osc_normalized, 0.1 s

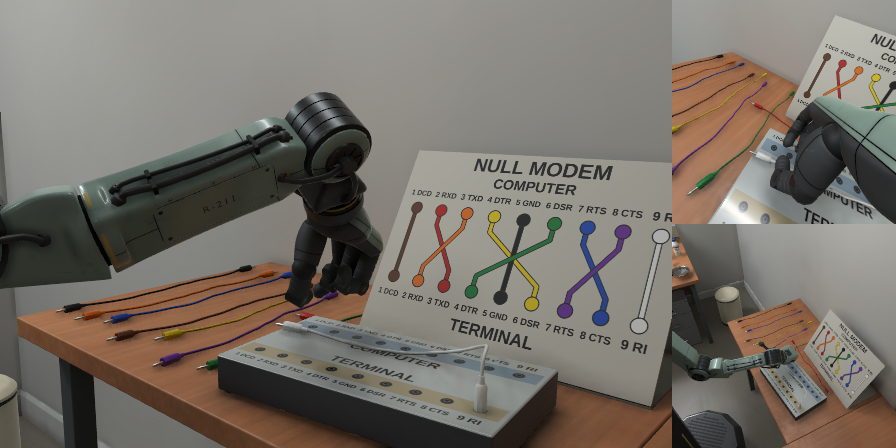R 333 -506 90, 22 26 -94, 76 -65 -1, 7, tips 22 37 128, 24 75 131, 8 53 90, -13 49 80. Base. Camera -465 -399 326, 97 -17 -17, -17 -99 0

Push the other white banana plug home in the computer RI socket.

[0.016, 0.013, -0.026, -0.011, 0.002, 0.000, 0.87, 0.000, 0.000, 0.000, 0.000, 0.000, 0.000, 0.000, 0.000, 0.000, 0.000, 0.000, 0.000, 0.000, 0.000, 0.000]
